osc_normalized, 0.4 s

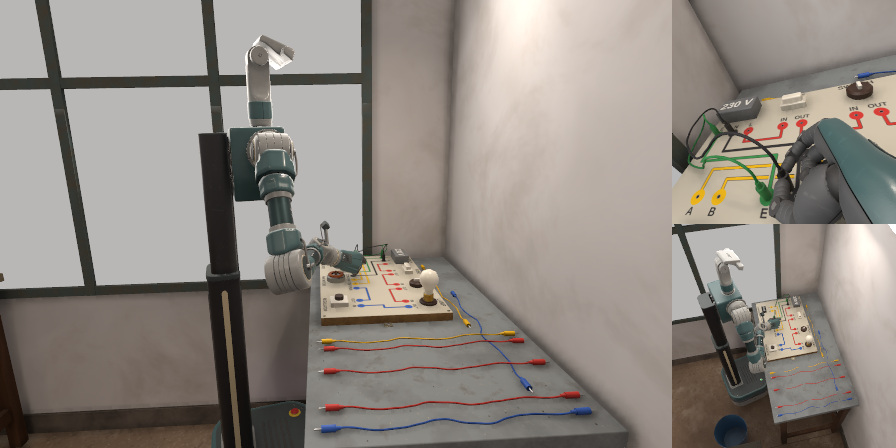R 358 36 866, 33 74 -58, 92 -40 1, 2, tips 18 34 107, 18 56 109, 6 45 62, -10 42 56, -22 42 51. Base. Camera -75 -1246 1323, 27 94 -22, 96 -28 -2

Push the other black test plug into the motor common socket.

[0.007, -0.021, -0.066, -0.023, 0.020, -0.014, 1.00, -0.006, -0.010, 0.013, -0.007, 0.006, 0.006, 0.000, 0.000, 0.000, -0.002, 0.007, -0.001, 0.000, 0.000, 0.000, 0.000, 0.000, 0.000]
